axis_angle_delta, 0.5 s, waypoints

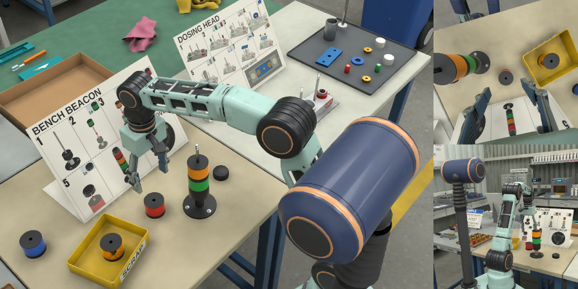R 494 243 148, -1 -1 -100, -31 95 0, 80. Base. Camera -315 522 1100, 61 -36 -71, -51 -86 0

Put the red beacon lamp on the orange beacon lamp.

position: 0.0 0.0 -11.6; rotation: 0.68 -0.73 0.06 0.3
base: 0.0 0.0 0.0
